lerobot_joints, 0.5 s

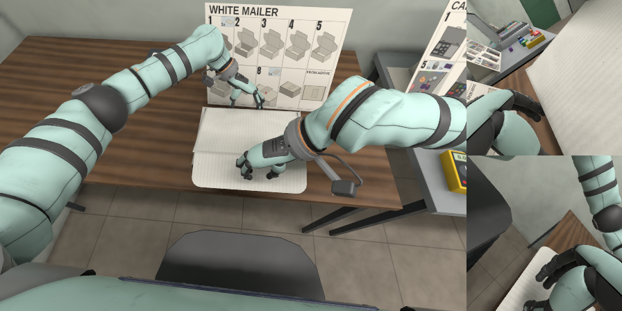R joints 69 51 -56 140 100 -77 30, 288 -26 199, 1 0 -100, -1 100 0, 27, tips 13 20 104, 18 59 106, 3 59 105. L joints 73 26 -55 57 126 -87 -21, 542 18 95, -24 0 -97, -7 100 2, 67, tips 12 0 105, 17 -79 106, 3 -80 105. Torso joints 241. Base. Head 6 54. Camera 131 7 567, 47 6 -88, 10 -100 -1
{"right_j1.pos": 68.7, "right_j2.pos": 51.4, "right_j3.pos": -55.5, "right_j4.pos": 139.9, "right_j5.pos": 100.2, "right_j6.pos": -77.1, "right_j7.pos": 30.4, "right_grip.pos": 33, "right_thumb_x.pos": 12.7, "right_thumb_y.pos": 19.6, "right_thumb_z.pos": 104.4, "right_index_x.pos": 17.9, "right_index_y.pos": 58.7, "right_index_z.pos": 105.6, "right_middle_x.pos": 3.0, "right_middle_y.pos": 59.0, "right_middle_z.pos": 105.0, "left_j1.pos": 72.6, "left_j2.pos": 26.0, "left_j3.pos": -55.1, "left_j4.pos": 57.0, "left_j5.pos": 126.2, "left_j6.pos": -86.7, "left_j7.pos": -21.4, "left_grip.pos": 84, "left_thumb_x.pos": 12.1, "left_thumb_y.pos": 0.3, "left_thumb_z.pos": 104.8, "left_index_x.pos": 17.2, "left_index_y.pos": -79.4, "left_index_z.pos": 105.6, "left_middle_x.pos": 3.4, "left_middle_y.pos": -80.2, "left_middle_z.pos": 105.5, "t1.pos": 241.0, "forward.pos": 0.0, "left.pos": 0.0, "turn_left.pos": 0.0, "pan.pos": 5.6, "tilt.pos": 54.4}

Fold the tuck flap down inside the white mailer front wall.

{"right_j1.pos": 56.8, "right_j2.pos": 51.2, "right_j3.pos": -50.4, "right_j4.pos": 143.9, "right_j5.pos": 92.4, "right_j6.pos": -69.4, "right_j7.pos": 21.0, "right_grip.pos": 50, "right_thumb_x.pos": 12.7, "right_thumb_y.pos": 12.7, "right_thumb_z.pos": 104.4, "right_index_x.pos": 17.9, "right_index_y.pos": 65.1, "right_index_z.pos": 105.6, "right_middle_x.pos": 3.0, "right_middle_y.pos": 65.4, "right_middle_z.pos": 105.0, "left_j1.pos": 72.6, "left_j2.pos": 26.1, "left_j3.pos": -55.1, "left_j4.pos": 57.1, "left_j5.pos": 126.2, "left_j6.pos": -86.7, "left_j7.pos": -21.4, "left_grip.pos": 84, "left_thumb_x.pos": 13.1, "left_thumb_y.pos": 0.9, "left_thumb_z.pos": 104.8, "left_index_x.pos": 17.5, "left_index_y.pos": -79.8, "left_index_z.pos": 105.6, "left_middle_x.pos": 3.4, "left_middle_y.pos": -80.4, "left_middle_z.pos": 105.5, "t1.pos": 240.8, "forward.pos": 0.1, "left.pos": 0.1, "turn_left.pos": 0.0, "pan.pos": 5.7, "tilt.pos": 54.3}
